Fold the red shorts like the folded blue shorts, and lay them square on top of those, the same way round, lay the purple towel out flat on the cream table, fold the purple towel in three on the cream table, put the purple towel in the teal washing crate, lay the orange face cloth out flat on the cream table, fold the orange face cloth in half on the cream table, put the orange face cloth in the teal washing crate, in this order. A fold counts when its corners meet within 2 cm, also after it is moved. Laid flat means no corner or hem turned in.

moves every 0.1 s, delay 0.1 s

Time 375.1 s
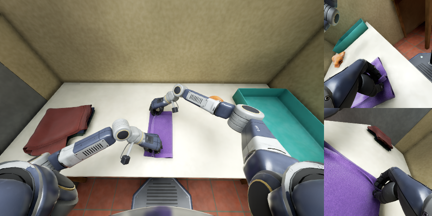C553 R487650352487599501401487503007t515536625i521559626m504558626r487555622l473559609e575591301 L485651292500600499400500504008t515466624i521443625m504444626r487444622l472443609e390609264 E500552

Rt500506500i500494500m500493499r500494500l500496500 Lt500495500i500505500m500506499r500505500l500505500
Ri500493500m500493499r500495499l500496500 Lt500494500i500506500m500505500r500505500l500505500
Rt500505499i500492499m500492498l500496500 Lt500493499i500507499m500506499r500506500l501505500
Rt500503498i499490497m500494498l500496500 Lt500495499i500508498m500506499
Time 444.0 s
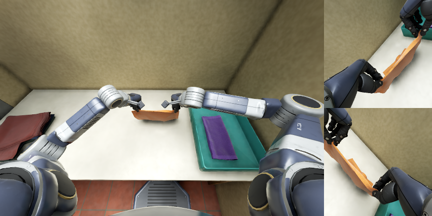C553 R515624344500600501476499597000t516533625i521549625m505548626r487547622l472549609e597568294 L462624344500600500469500405000t516459624i522449626m506450626r487453622l472451610e392600280 E500552

R501481507e497490503 L500482507500497500500
R501485506e498493502 L500485506501498500500
R500489504e498495502 L499488504
R500492502e497496502 L499491503500499500500
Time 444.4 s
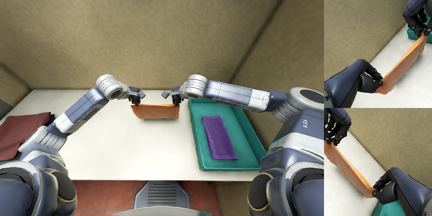C553 R515616347500600500476500597000t516533625i521549625m505548626r487547622l472549609e596565295 L462616348500600500473500404000t516459624i522449626m506450626r487453622l472451610e393596285 E500552

R500495501 L500496501
hold
hold
hold
